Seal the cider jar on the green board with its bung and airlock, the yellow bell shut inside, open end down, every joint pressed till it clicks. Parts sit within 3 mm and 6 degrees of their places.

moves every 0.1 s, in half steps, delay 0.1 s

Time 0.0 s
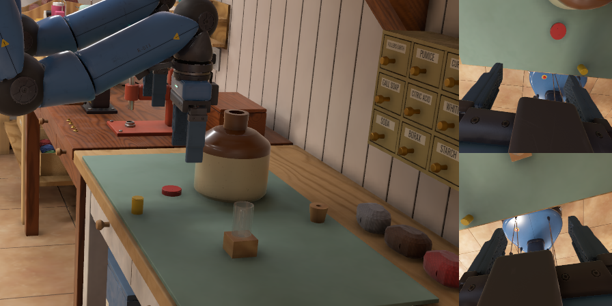C516 R491594572500600500528500404094e426560533 L468594672500600500528500404094e400559636

hold
B502503500
B506512500
B512524500
B518535500
B522544500
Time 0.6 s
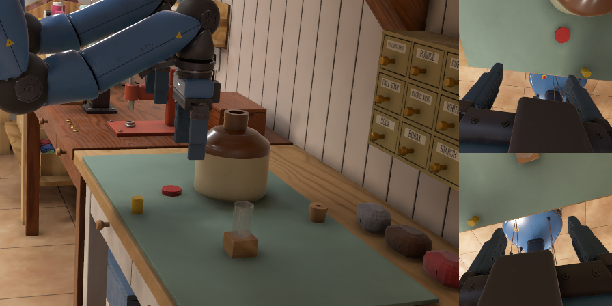C516 R492593578500600501528501404094e427560538 L469593678500600501528501404094e401559642

B525551500
B527554500
B528554500
B526552500
B523546500
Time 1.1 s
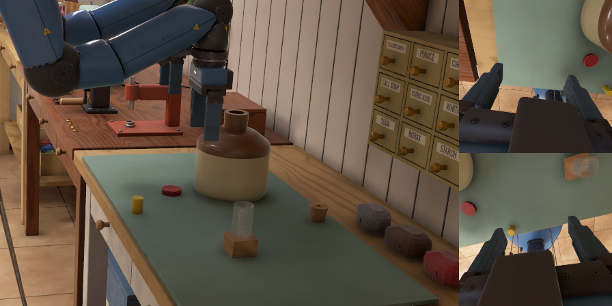C516 R498594612500600500528500404094e433560569 L475594712500600500528500404094e407559672

B520539500
B515530500
B509519500
hold
hold
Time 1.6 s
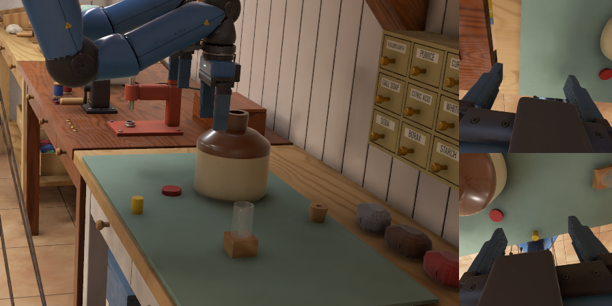C516 R502594631500600499528499404094e436560590 L478594731500600499528499404094e411559694

B500500500
R499504496 L499502496
R501520504e500518500 L501522504e500518500
R500536508e500536500 L500538508e500536500
R499540504e500544500 L501542504e500544500
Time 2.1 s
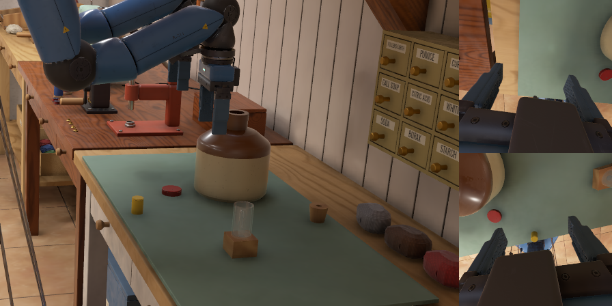C516 R501597630500600500528500404094e436561590 L478597729500600500528500404094e411560694

R501532498e502538501 L501532498e502538501
R499520496e502524501 L499518496e502524501
R499506496
hold
hold
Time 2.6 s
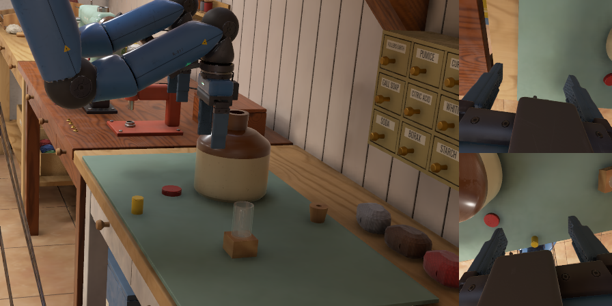C516 R501603629500600500528500404094e437569590 L478603729500600500528500404094e411568694

hold
hold
R480514498501500496493
R458530495502500492481
R435544492504500487500 L499498497
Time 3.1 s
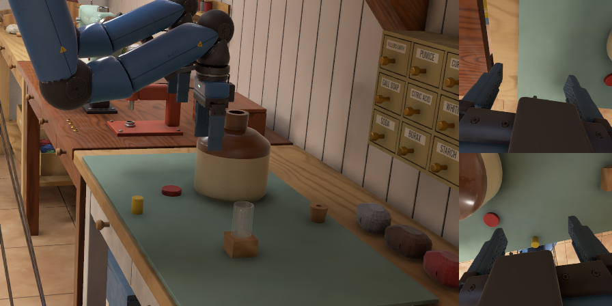C516 R500604630501600500528500404094e434570589 L478603730500600500528500404094e411568694

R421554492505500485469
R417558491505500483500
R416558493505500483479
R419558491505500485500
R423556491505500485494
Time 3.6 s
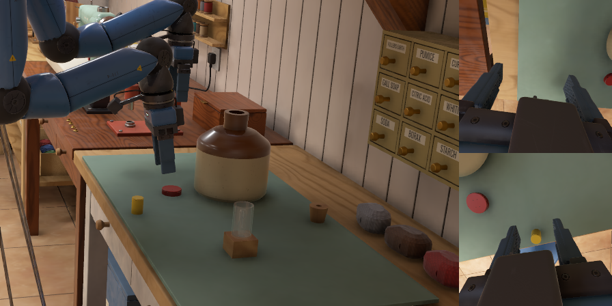C516 R477620628517598505528500404052e410575575 L478603729500600500528500404094e411568694

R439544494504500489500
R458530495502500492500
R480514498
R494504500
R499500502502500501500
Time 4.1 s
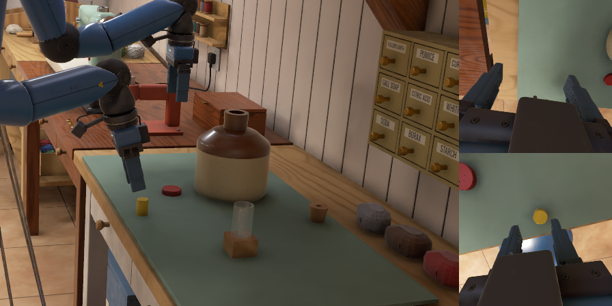C516 R465629626525597507528499404046e399573561 L478603729500600500528500404094e411568694

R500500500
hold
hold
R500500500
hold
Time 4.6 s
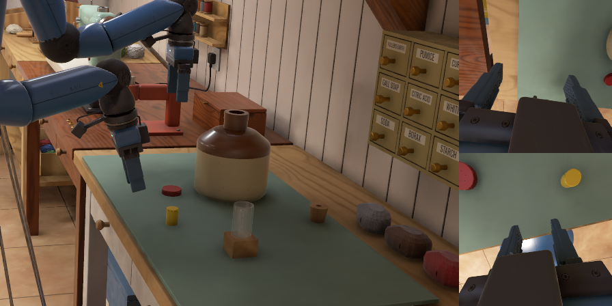C516 R465629626525597507528500404046e398573561 L478603729500600500528500404094e411568694

hold
R523500486500506494500
R547498471502512488500
R566498458503516484500
R576496452504518480500
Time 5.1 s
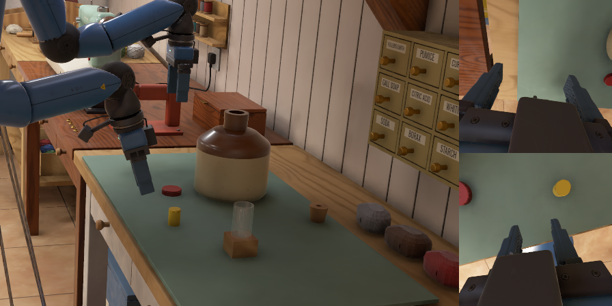C516 R472629622530595507522500402046e398573562 L478603729500600500528500404094e411568694

R566496458503516482500
R547498471502512486500
R526498485500508492500
hold
hold
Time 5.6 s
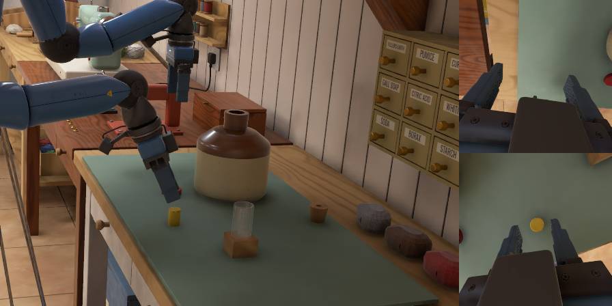C516 R485629614542591504511500401046e396573564 L478603729500600500528500404094e411568694

hold
R510514501
R520526502
R518528502
R512524502500500500490
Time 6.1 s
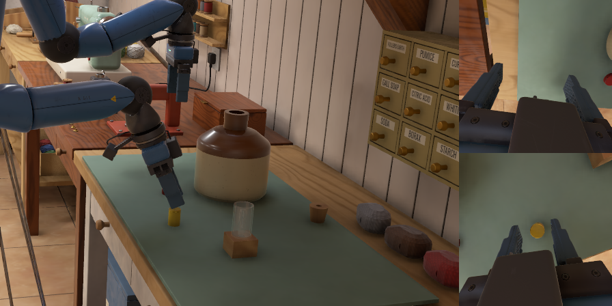C516 R487632614542591504510500401046e397574565 L478603729500600500528500404094e411568694

R504516499
R501508498
R498504499
hold
hold
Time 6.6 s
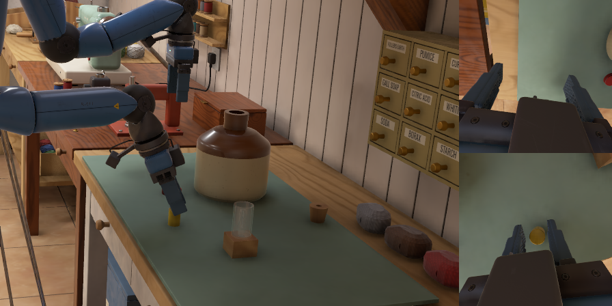C516 R488635614542591504510500401036e398574566 L478603729500600500528500404094e411568694

R500500500500500500483
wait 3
R500500500500500500494
hold
hold
R503474497
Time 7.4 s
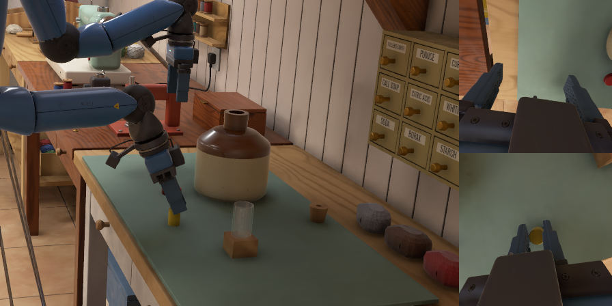C516 R488636614542591504510500401023e398574566 L478603729500600500528500404094e411568694

R509446492
R523426480
R538418466
R550418455
R558424449
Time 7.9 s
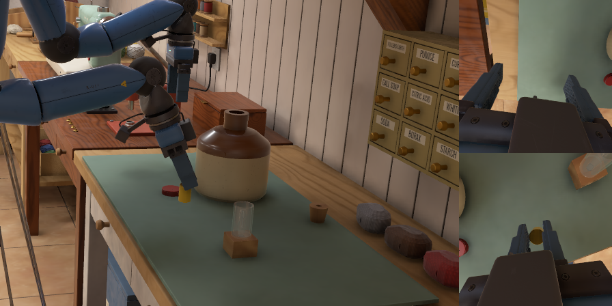C516 R495618609542591505511500401023e399574568 L478603729500600500528500404094e411568694

R567440441
R572456437
R575476433
R575492433
R559500445
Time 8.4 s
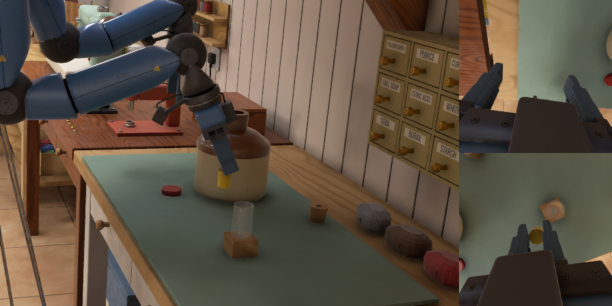C516 R514606592542591505511500401023e412575575 L478603729500600500528500404094e411568694

R541504463
R521504481
hold
hold
hold
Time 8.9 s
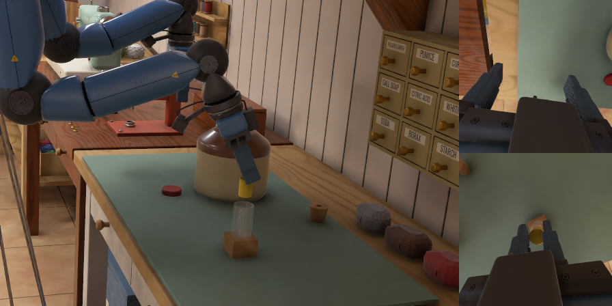C516 R521607585542591504510500401023e420574575 L478603729500600500528500404094e411568694

R499510502
R500520500
R500524500
R500524500
R498528499
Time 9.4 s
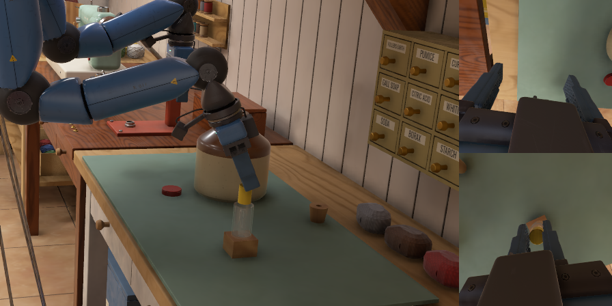C516 R521611585542591504510500401023e419574575 L478603729500600500528500404094e411568694

R498528499
R500526500
R500520500
hold
R500502500
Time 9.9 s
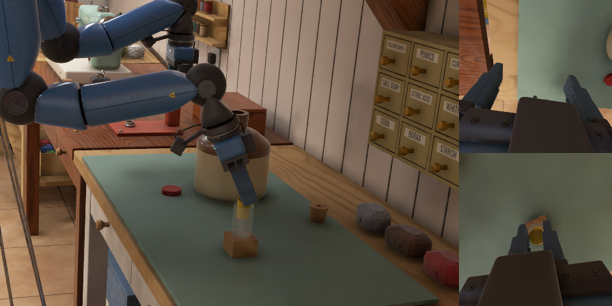C516 R521618585542591504510500401023e418575575 L478603729500600500528500404094e411568694

hold
hold
R500498500500500500510
hold
hold
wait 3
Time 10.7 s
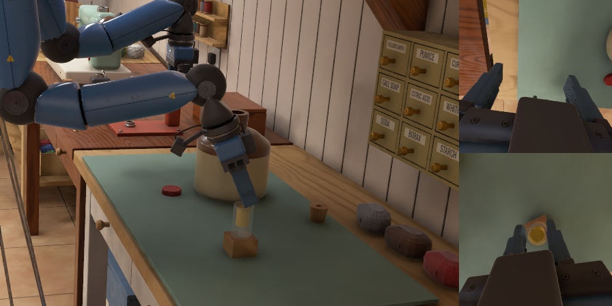C516 R521618585542591504510500401033e418575575 L478603729500600500528500404094e411568694

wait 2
R505478506500498500500
R512462516501496498506
R533478542502492494500
R552506567503486490511
R563522579504484489500
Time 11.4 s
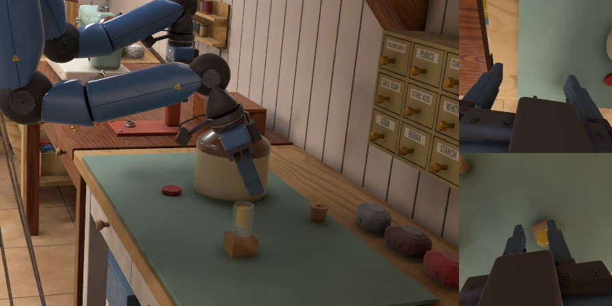C516 R525613589544590506514500401039e421574576 L478603729500600500528500404094e411568694

R563526580504484487505
R563526580504482487500
R561526580504482487506
R561526580504484487500
R561526580504484489505
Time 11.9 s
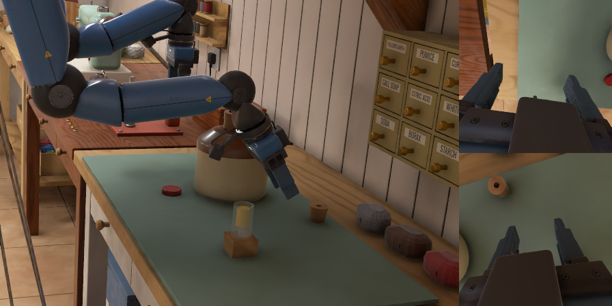C516 R542620611552584517529501404055e435571581 L478603729500600500528500404094e411568694

R561526580504484489500
R556524574504484489500
R545518558503488490500
R530512539502492492500
R513506519
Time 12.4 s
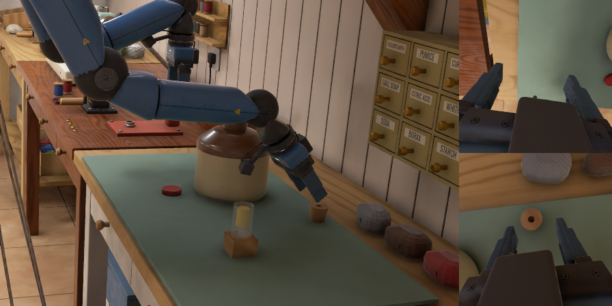C516 R558627631557578526542500409060e451564589 L478603729500600500528500404094e411568694

R503500503503498499503
hold
R499500497500500500500
hold
hold
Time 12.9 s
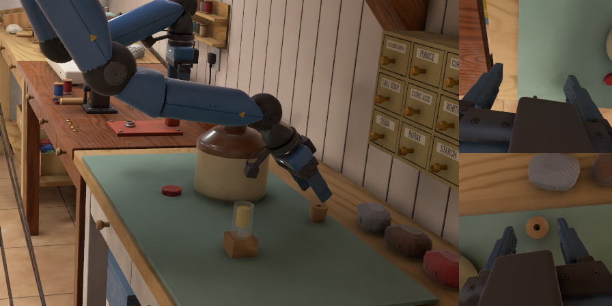C516 R560628633558577528544500410063e453562590 L478603729500600500528500404094e411568694

R510516507
R520532510
R518532508
R511528505500500500489
R503520503
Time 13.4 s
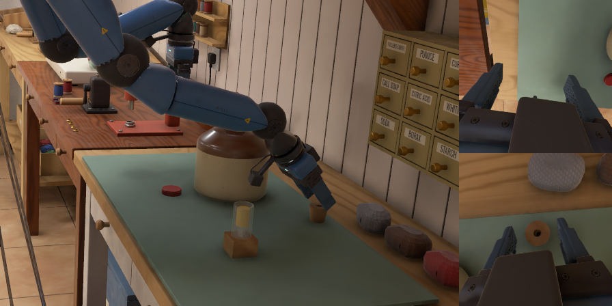C516 R563633635558577528544500410063e459558593 L478603729500600500528500404094e411568694

R500510500
hold
hold
R500500500500500500460
R500502500500500500460
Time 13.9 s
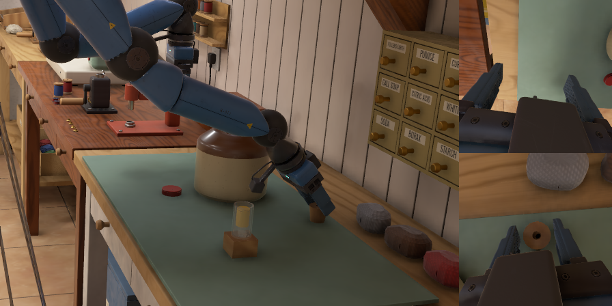C516 R563636635558577528544500410052e462555594 L478603729500600500528500404094e411568694

R500500500500500500462
hold
hold
hold
R497476501
R492450506
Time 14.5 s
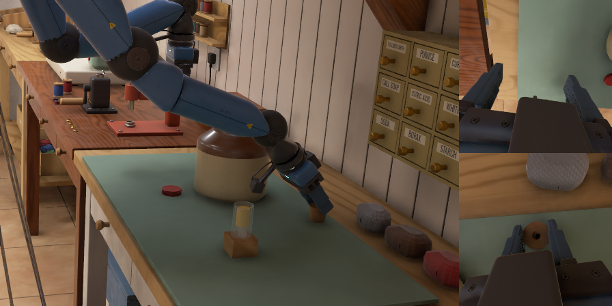C516 R563636635558577528544500410037e462555594 L478603729500600500528500404094e411568694

R478428516
R463416526
R454414534
R450416539
R450418541
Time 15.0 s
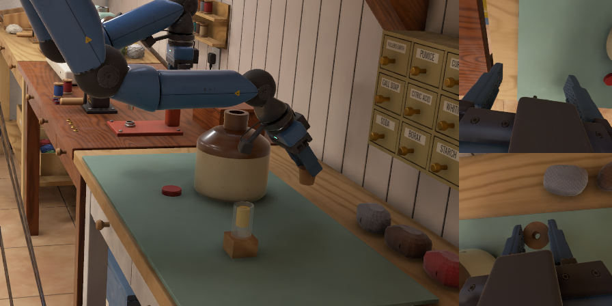C516 R555615642558577528544500410037e449564592 L478603729500600500528500404094e411568694

R450420541
R450420541
R448420540
R445422543
R440428546
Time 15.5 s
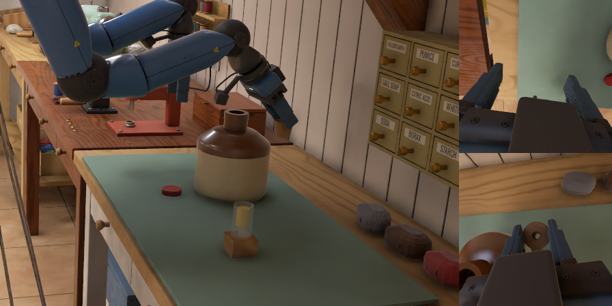C516 R540593652558576528544500410037e441567594 L478603729500600500528500404094e411568694

R434438551
R428452555
R425476558
R428500557
R445514543
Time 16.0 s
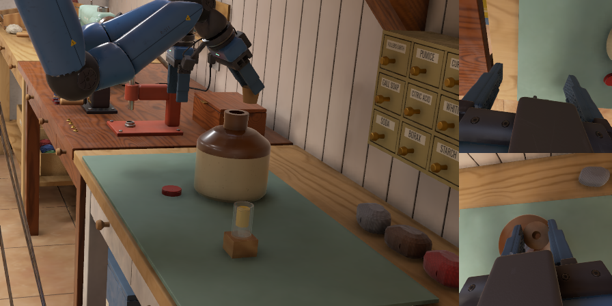C516 R521581667558577528544500410037e436568598 L478603729500600500528500404094e411568694

R464520527
R481514513
hold
R500500500
hold
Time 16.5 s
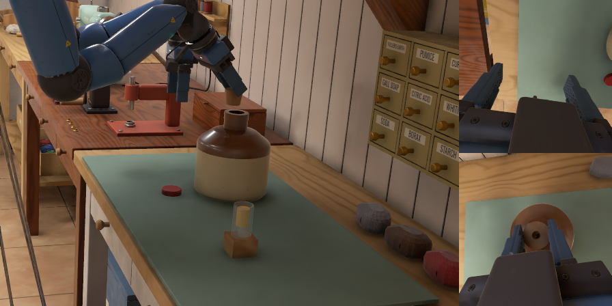C516 R514584672558577528544500410037e431569599 L478603729500600500528500404094e411568694

R502502501
R510512503
R515522505
R511522504
R504520501
